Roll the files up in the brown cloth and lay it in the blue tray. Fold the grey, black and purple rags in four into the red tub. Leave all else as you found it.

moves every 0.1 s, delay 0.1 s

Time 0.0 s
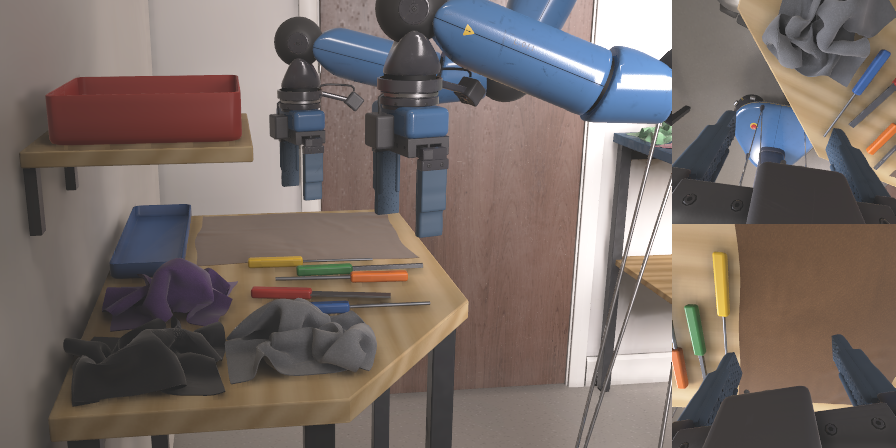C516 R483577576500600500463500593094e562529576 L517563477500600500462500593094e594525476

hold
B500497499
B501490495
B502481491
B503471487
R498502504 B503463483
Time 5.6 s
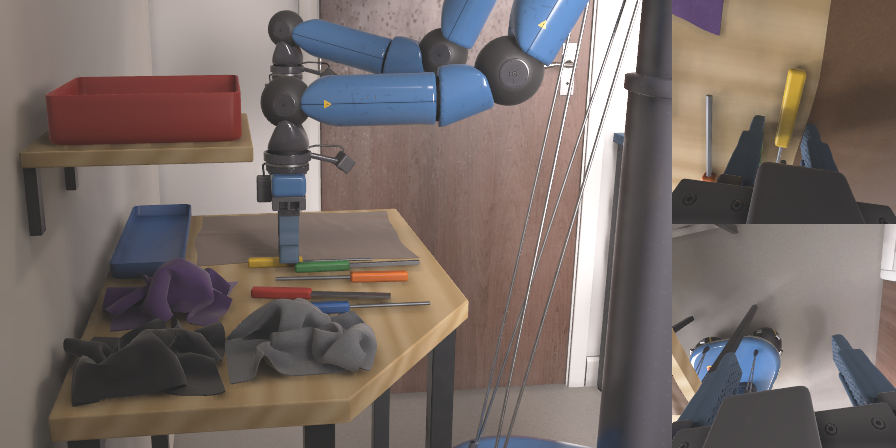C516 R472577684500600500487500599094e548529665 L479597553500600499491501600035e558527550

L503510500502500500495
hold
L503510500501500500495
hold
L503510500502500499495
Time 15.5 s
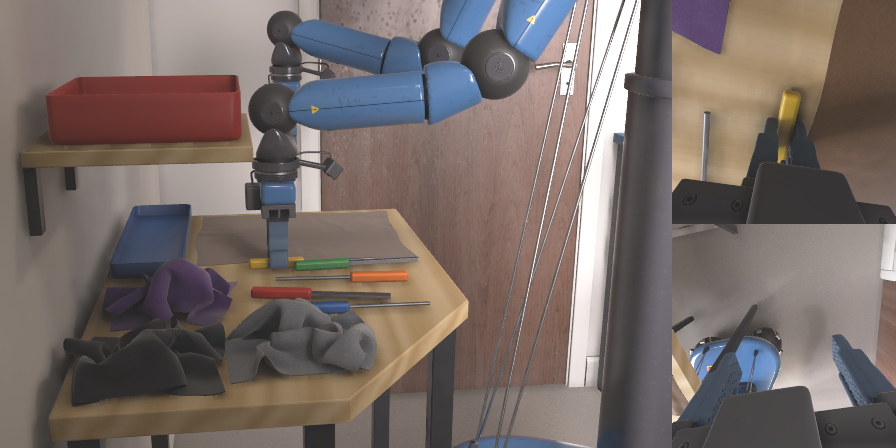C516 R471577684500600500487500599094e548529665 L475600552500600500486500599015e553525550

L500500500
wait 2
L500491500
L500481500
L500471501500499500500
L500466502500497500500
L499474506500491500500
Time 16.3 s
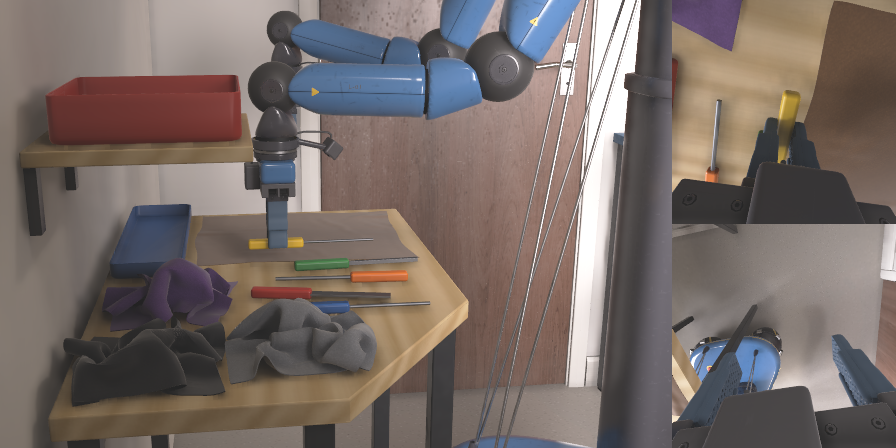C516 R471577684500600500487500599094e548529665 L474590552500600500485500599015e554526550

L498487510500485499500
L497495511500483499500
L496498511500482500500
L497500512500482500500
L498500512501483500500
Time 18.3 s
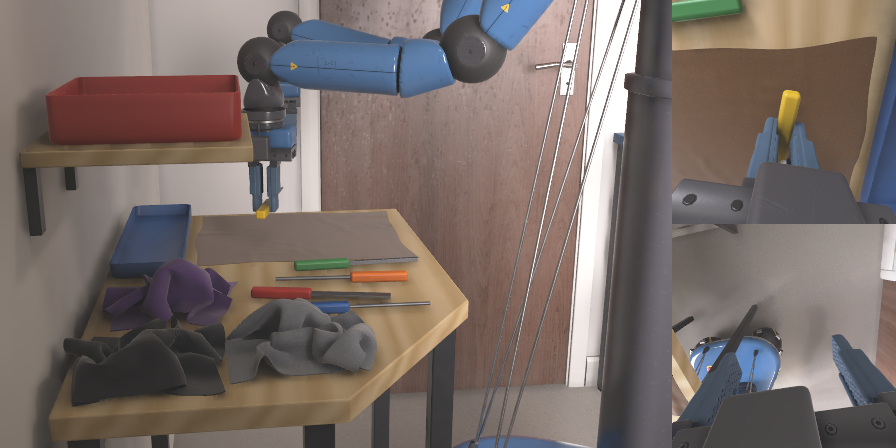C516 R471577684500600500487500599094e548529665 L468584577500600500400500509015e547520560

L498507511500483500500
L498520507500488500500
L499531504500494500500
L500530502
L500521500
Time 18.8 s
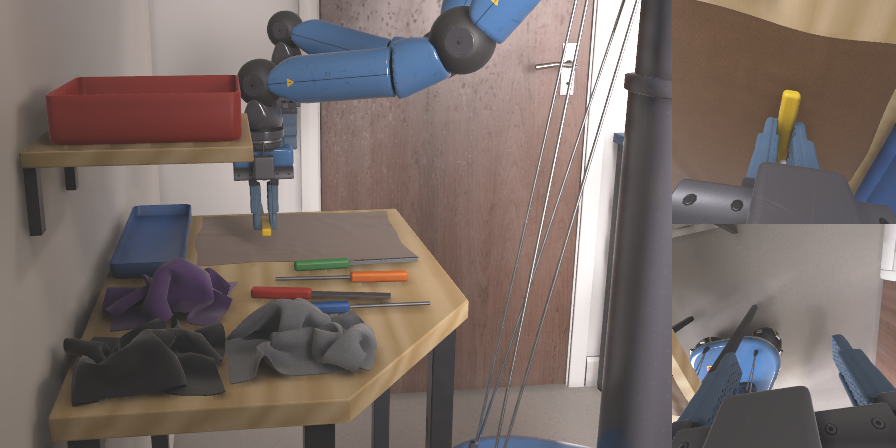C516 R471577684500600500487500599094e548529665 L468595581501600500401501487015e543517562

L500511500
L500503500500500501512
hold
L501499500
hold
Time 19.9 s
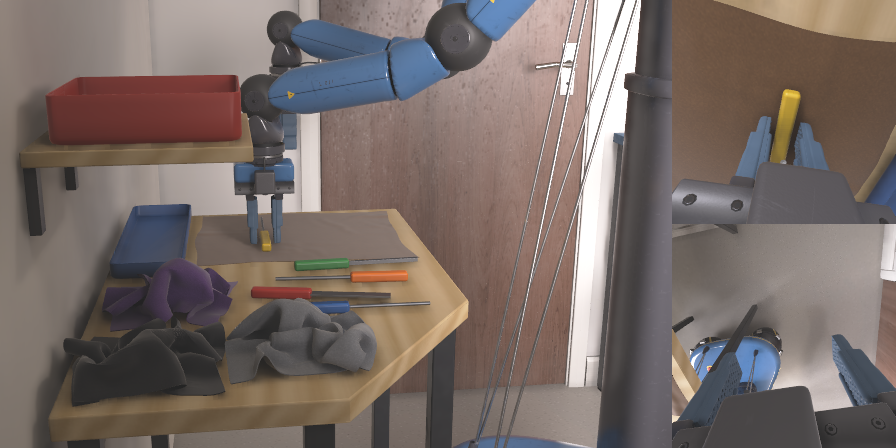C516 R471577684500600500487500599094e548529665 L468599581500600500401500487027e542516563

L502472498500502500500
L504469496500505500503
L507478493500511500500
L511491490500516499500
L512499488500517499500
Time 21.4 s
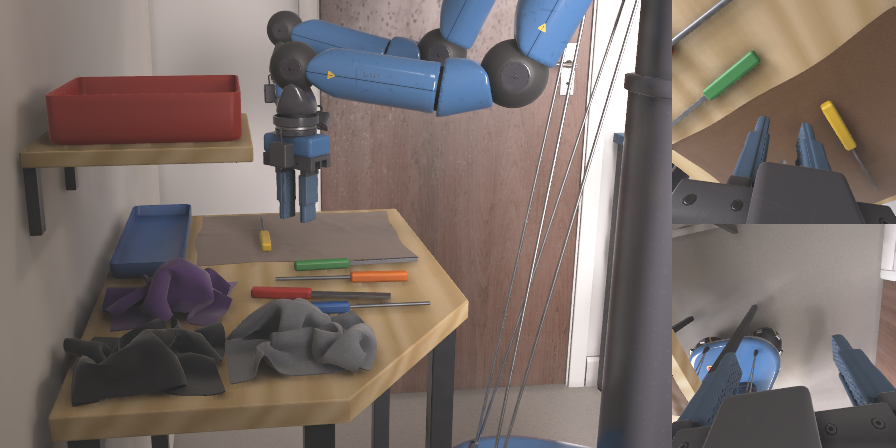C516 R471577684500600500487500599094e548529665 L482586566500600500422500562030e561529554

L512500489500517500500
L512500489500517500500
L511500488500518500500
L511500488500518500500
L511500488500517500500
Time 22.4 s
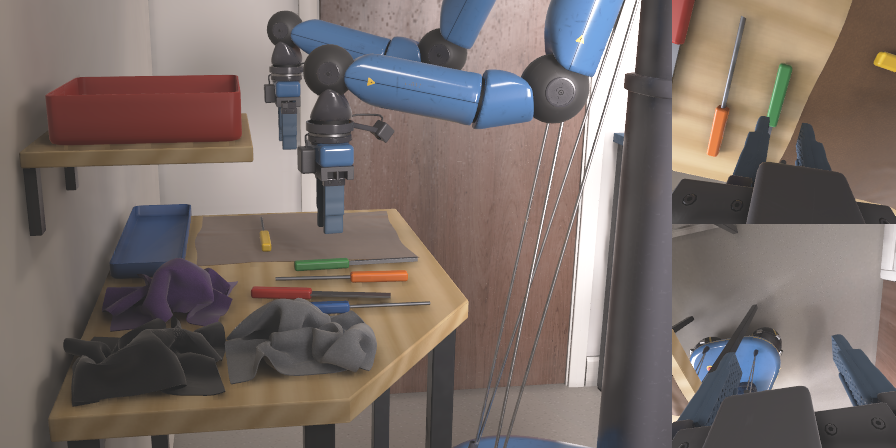C516 R471577684500600500487500599094e548529665 L495586553500600500479500598030e574533550

L504531496500506500500
L502530499
L500521500
L500510500
hold
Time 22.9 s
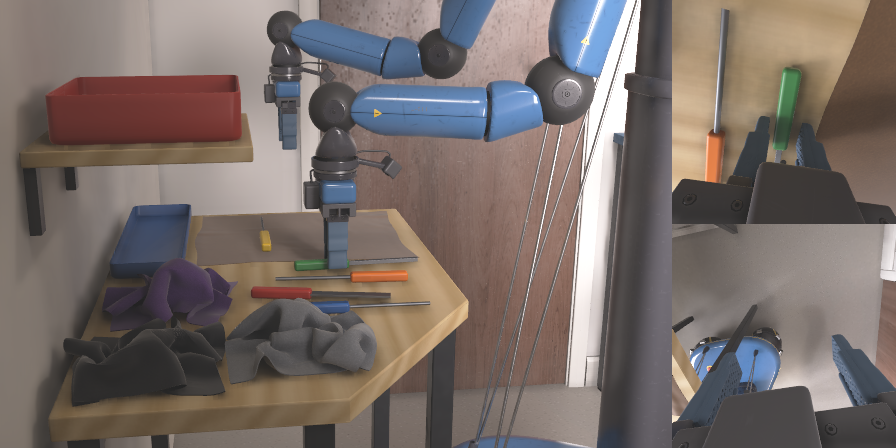C516 R471577684500600500487500599094e548529665 L496600551500600500487500599030e576534549

hold
L500500500500500500495
hold
hold
hold
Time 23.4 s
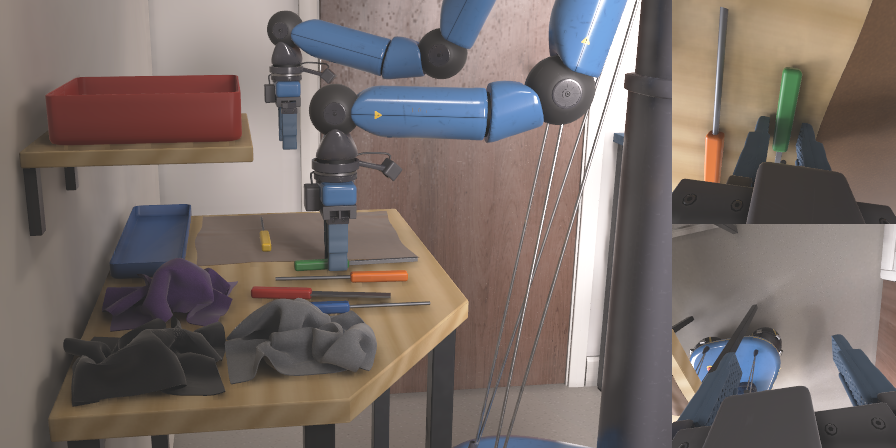C516 R471577684500600500487500599094e548529665 L496600551500600500487500599028e576534549

L500499500500500500495
hold
L501500500500500500495
hold
L500500500500500500495
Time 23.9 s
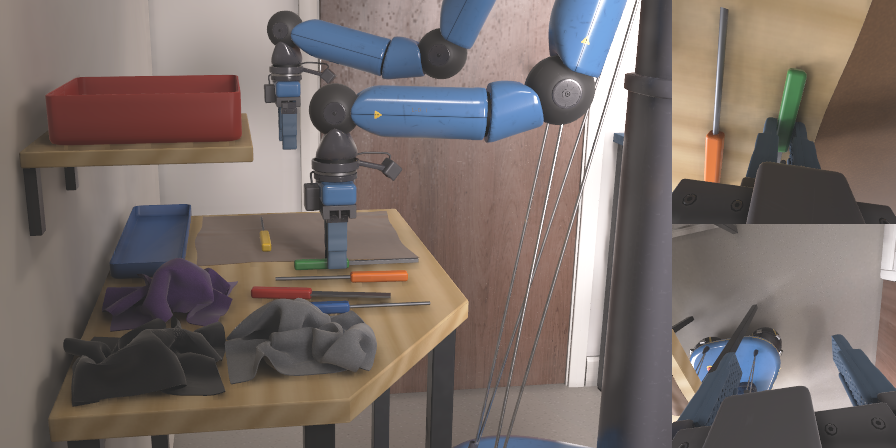C516 R471577684500600500487500599094e548529665 L497600551500600500487500599016e576534549

hold
hold
hold
L500491500
L500482500
L500472502500498500500
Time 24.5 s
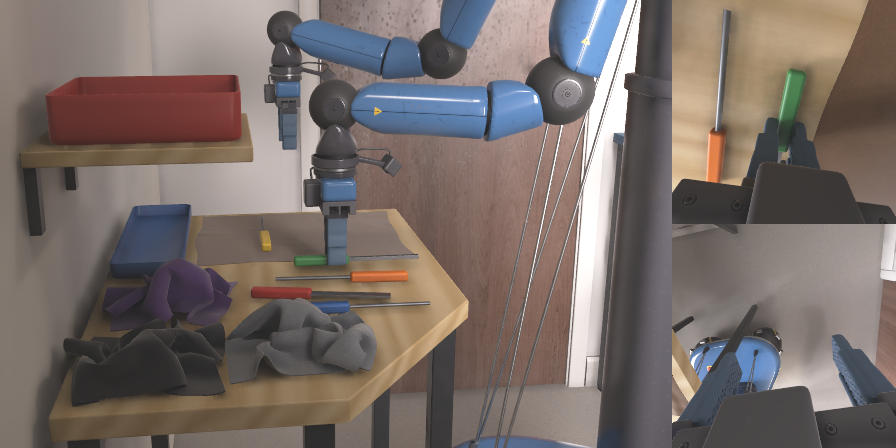C516 R471577684500600500487500599094e548529665 L496597551500600500487500599015e576534549

L499467504500496500500
L496476508500490500500
L493489512500485500500
L491497513500483500500
L491499513501483500500
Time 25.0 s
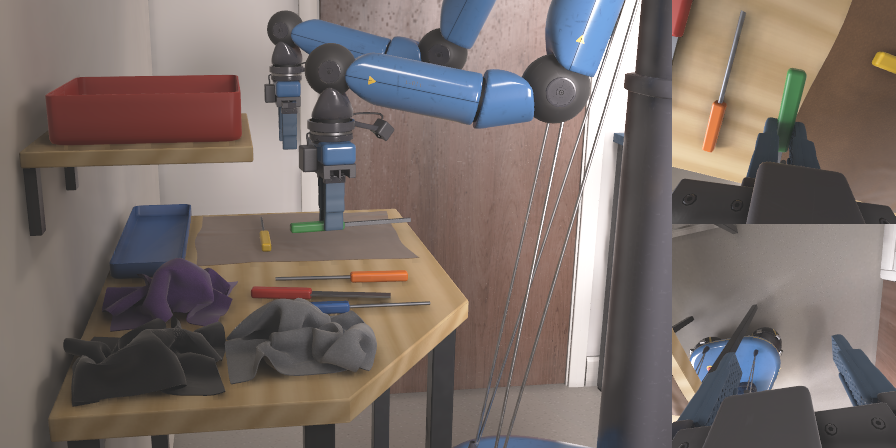C516 R472577684500600500487500599094e548529665 L494586555500600500470500595015e575533550

L492500514501483500500
L492500514500483500500
L492499514500482500500
L492499514500482500500
L492500514500483500500
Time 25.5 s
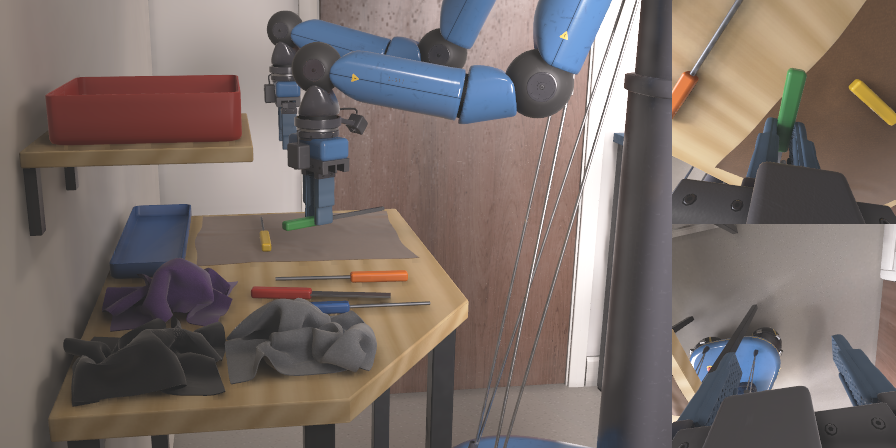C516 R471577684500600500487500599094e548529665 L489586563500600500439500579015e569532552

L493500513500483500500
L492499513500483500500
L492499513501483500500
L492500514501483500500
L492499514500483501500
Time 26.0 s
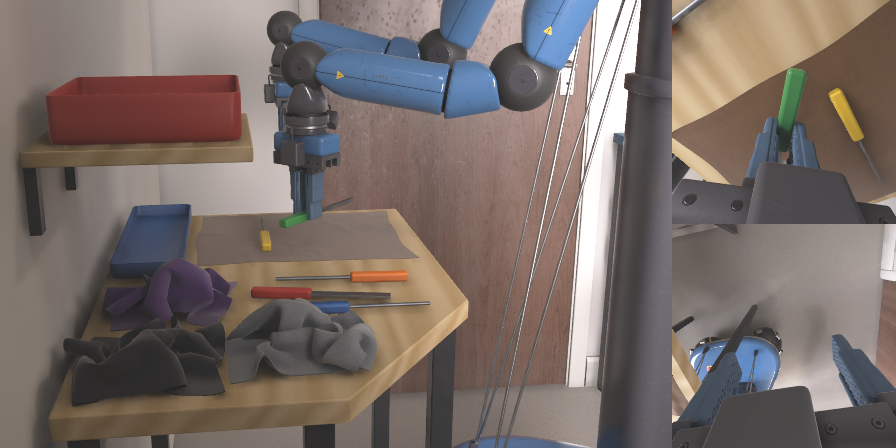C516 R471577684500600500487500599094e548529665 L485586571500600501417500555015e564530555

L492499514500482500500
L492500514500482500500
L492500514500483500500
L492499513500483500500
L493499513500483500500
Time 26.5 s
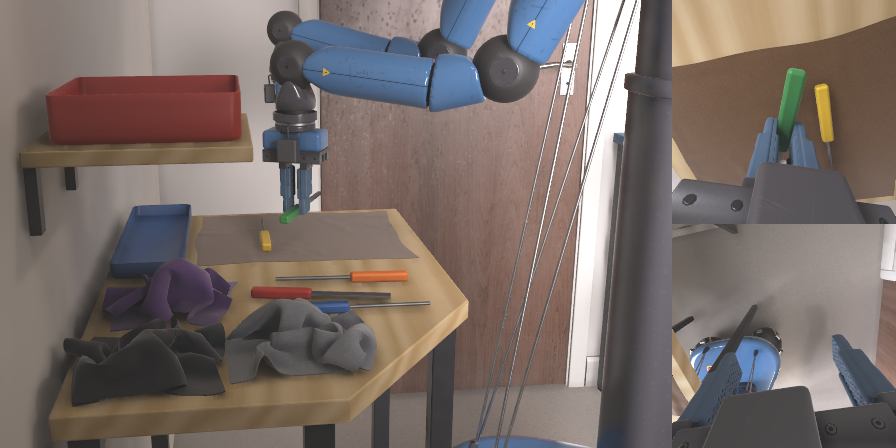C516 R471577684500600500487500599094e548529665 L480586578500600500403500524015e559527558

L492499514500483500500
L492501514500483500500
L492504513500483501500
L495517509500487501500
L497529506500493500500
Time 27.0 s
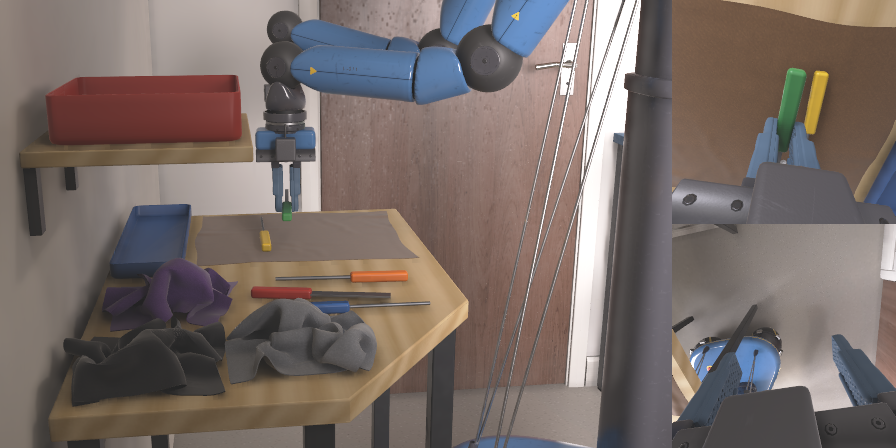C516 R471577684500600500487500599094e548529665 L476588586500600500400500492015e553524562

L499529503501497500500
L500521501
L500511499
L501502499499500500510
L501499500499500500509
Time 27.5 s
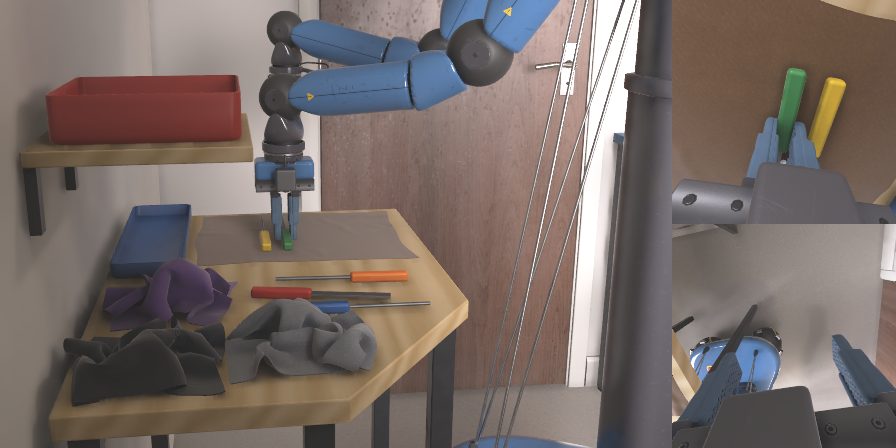C516 R471577684500600500487500599094e548529665 L475599587500600501401500487015e550522564

hold
hold
hold
hold
hold
hold
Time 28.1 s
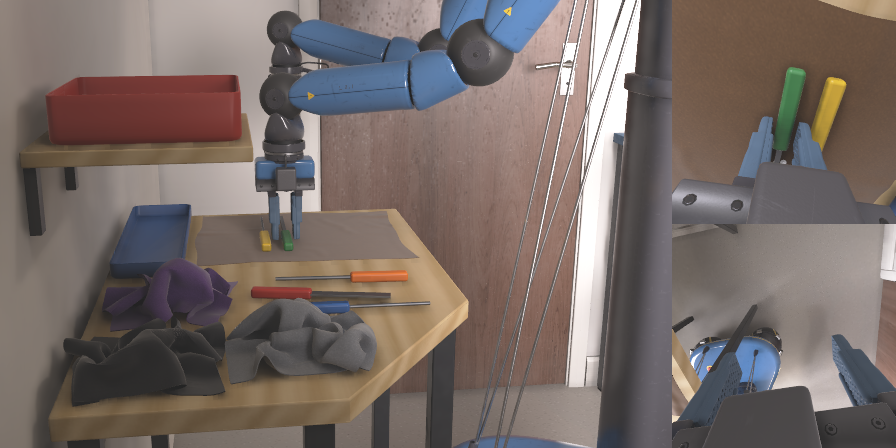C516 R471577684500600500487500599094e548529665 L476599587500600500401500487024e550522564

L500492500
L500482500
L501473498500502500500
L503469495500505500506
L507477489500510500500
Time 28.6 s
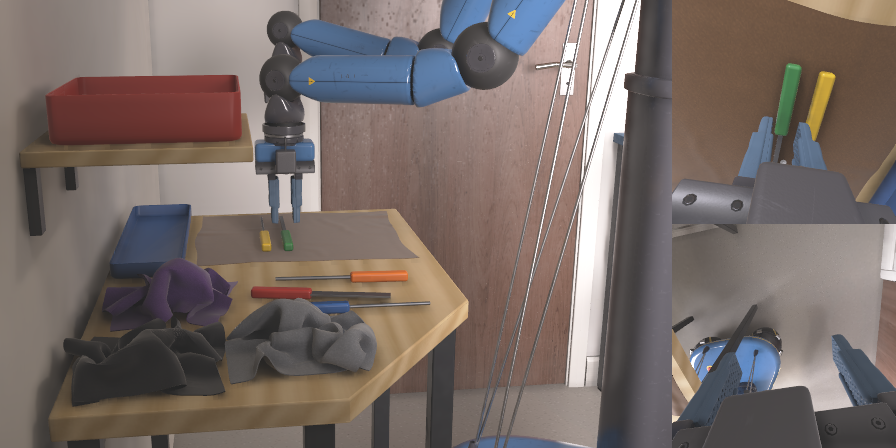C516 R471577684500600500487500599094e548529665 L476590586500600500401500489024e552523563

L510490484500514500500
L511498481500516500500
L511500481500517499500
L512500482500517499500
L511500482500517500500
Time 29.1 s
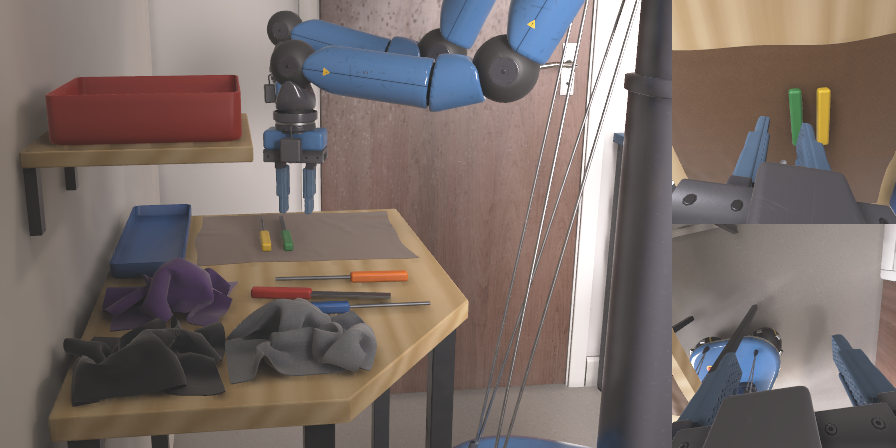C516 R471577684500600500487500599094e548529665 L481585577500600500402500518030e559527559

L511500482500517500500
L512500481500517500500
L512500481500517500500
L511500481500516500500
L511500482499516500500
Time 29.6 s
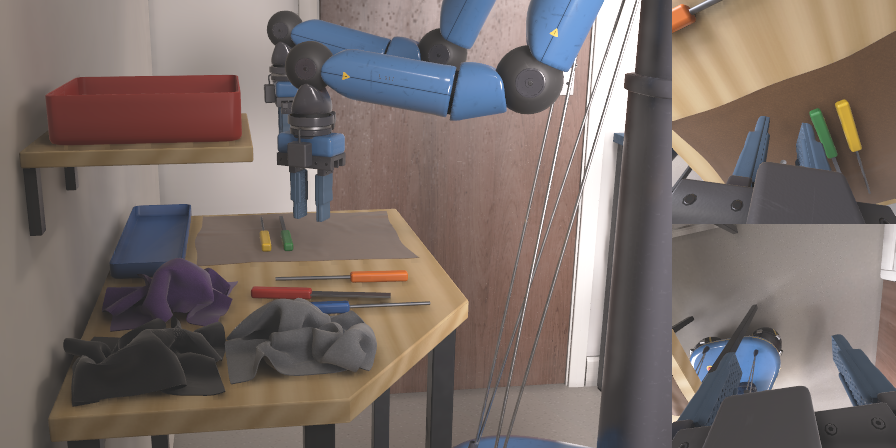C516 R471577684500600500487500599094e548529665 L488586567500600501413499549030e566531554

L511500482499517500500
L511500482500517500500
L511500482500517500500
L512500482500517500500
L511500482500517500500
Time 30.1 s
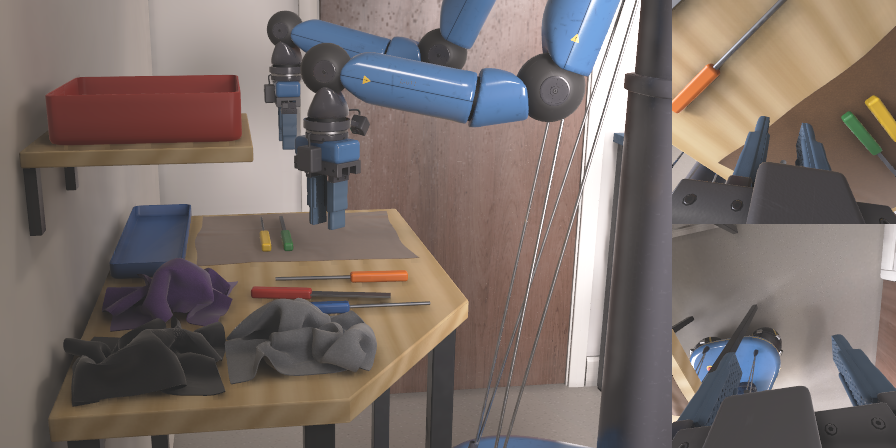C516 R471577684500600500487500599094e548529665 L494586557500600501433499574030e573533551

L511500481499517500500
L511500481499516500500
L512500482500516499500
L511500482500517500500
L511500482500517500500
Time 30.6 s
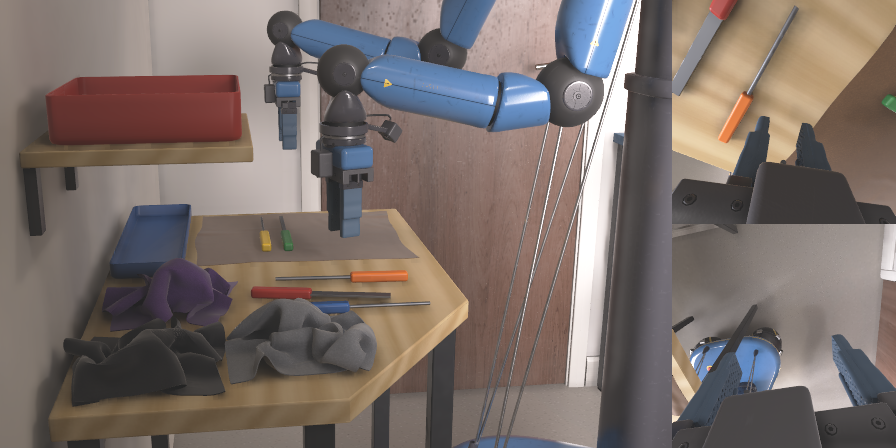C516 R471577684500600500487500599094e548529665 L500586546500600501460499592030e579535549

L511500482500517500500
L511501482500517500500
L511506482499516500500
L507519487499511500500
L504530494500505500500
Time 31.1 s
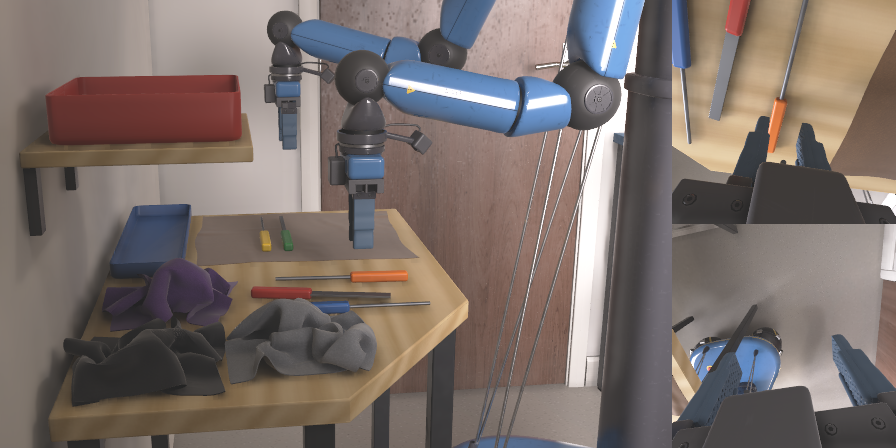C516 R471577684500600500487500599094e548529665 L506588536500600500491500600030e585536547

L502529498500502500500
L501520500
L500510500
hold
hold
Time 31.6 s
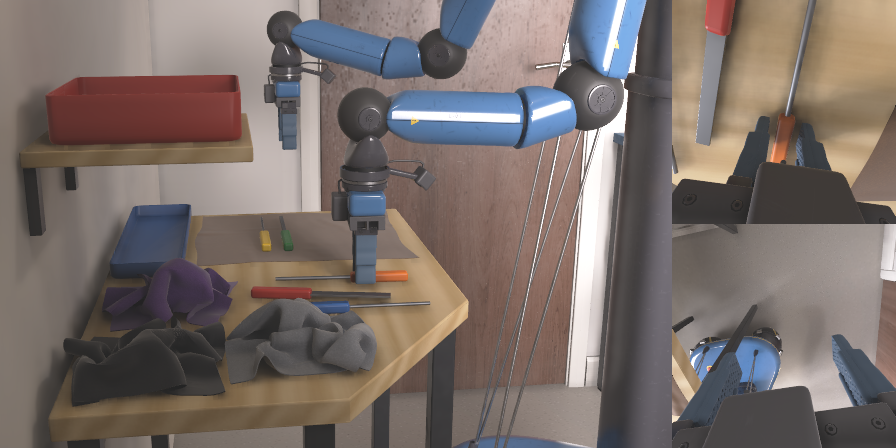C516 R471577684500600500487500599094e548529665 L507599535500600500494500600030e586536547

L500499500500500500495
hold
L500500500
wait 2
L500500500500500500495
hold
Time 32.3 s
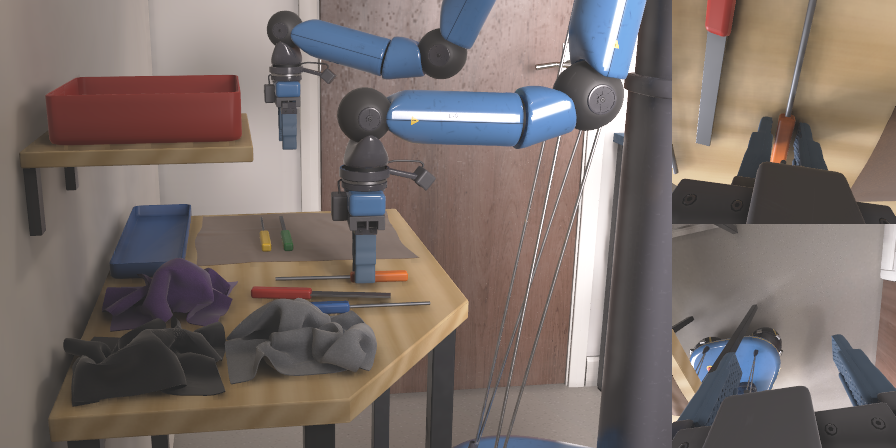C516 R471577684500600500487500599094e548529665 L507599535500600500494500600025e586536547

L500499500500500500495
hold
L501500500500500500495
hold
hold
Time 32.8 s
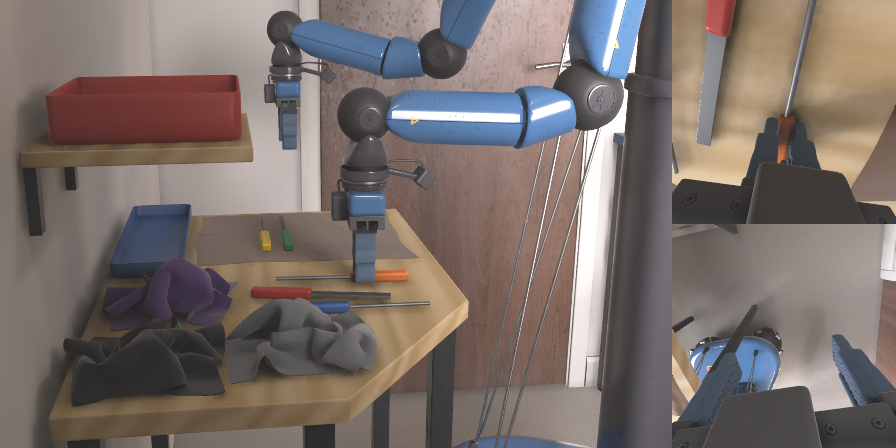C516 R471577684500600500487500599094e548529665 L507599535500600500494500600015e586536547

hold
hold
L500491500
L499481501
L498472503500502500500
L496467506500505500500
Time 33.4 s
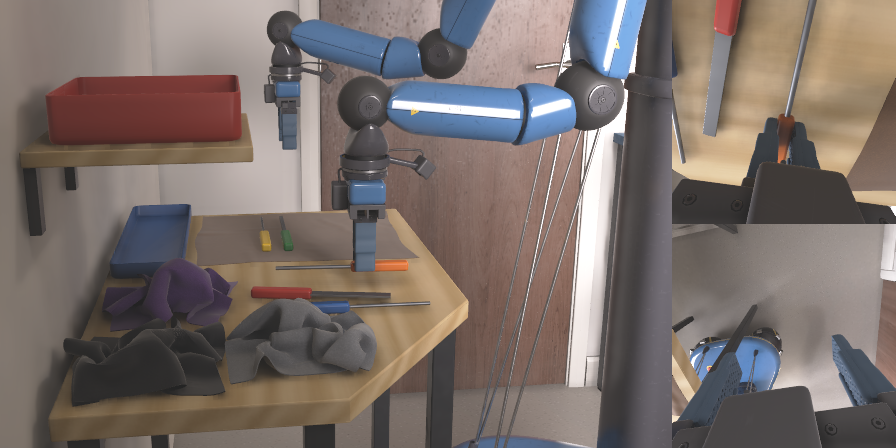C516 R471577684500600500487500599094e548529665 L506594536500600500494500600015e586536547

L491477513500511500500
L487491518500516500500
L486498520500517500500
L485499521500517500500
L485499521500518500500
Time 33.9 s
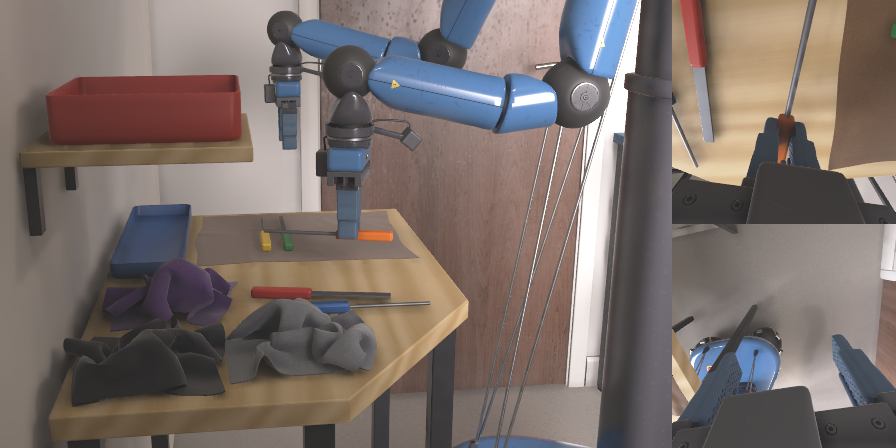C516 R471577684500600500487500599094e548529665 L501586544500600500519500598015e581535548

L486500521500518500500
L486500521501518500500
L486499520501518500500
L486499520500517500500
L486500521500517500500
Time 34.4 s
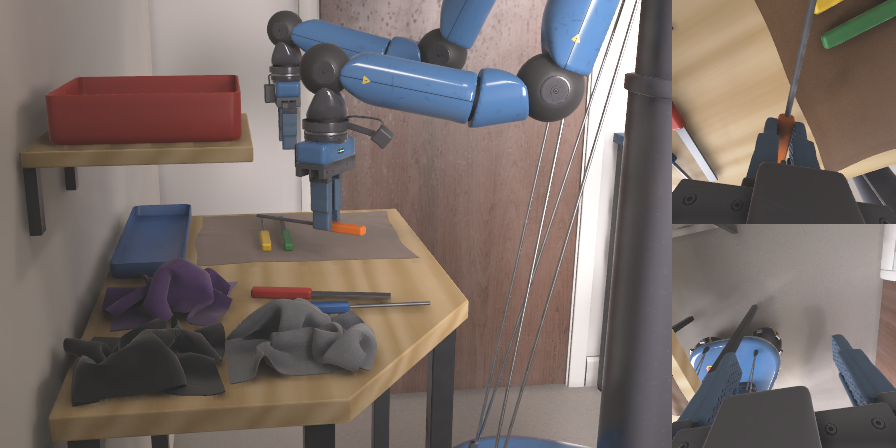C516 R471577684500600500487500599094e548529665 L492586556500600500552500585015e573533550

L485499521500518500500
L485499521500518501500
L486500521500517501500
L487499520500517500500
L486499520501518500500
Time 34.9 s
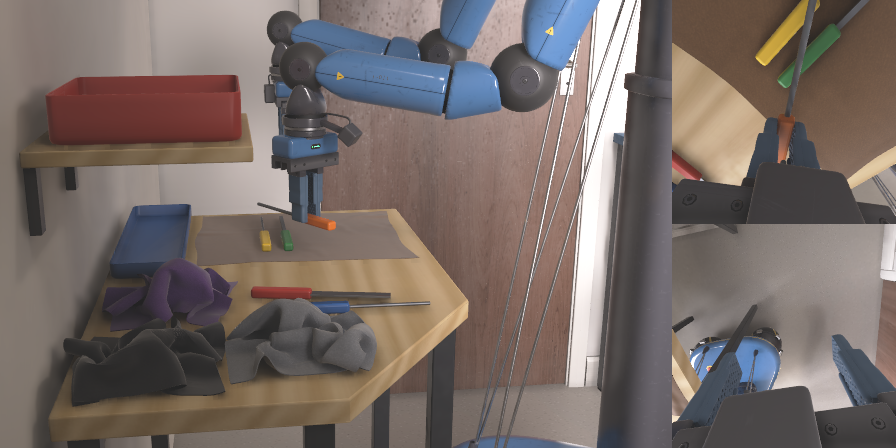C516 R471577684500600500487500599094e548529665 L484586568500600500578500563015e564530554

L486500521501518500500
L486499521500517500500
L485499520500517500500
L485499520500517500500
L486501520500517501500
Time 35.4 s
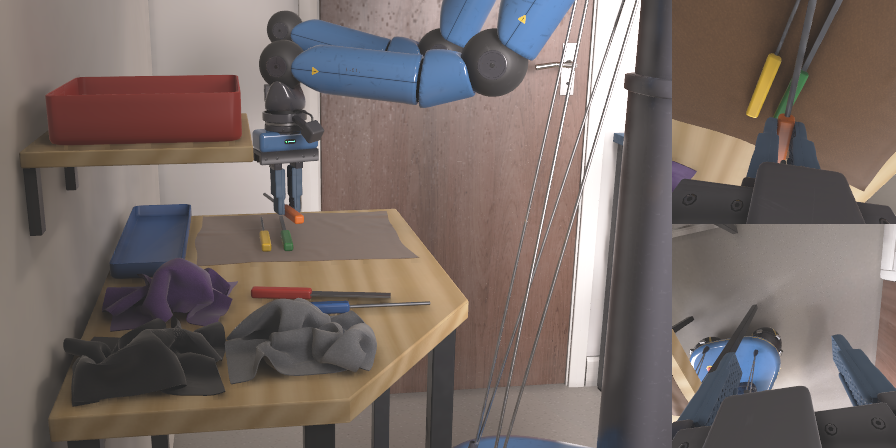C516 R471577684500600500487500599094e548529665 L476586579501600500594499533015e554525559

L489511518500515501500
L491522513500511500500
L495524507501506500500
L498519502
L500510500
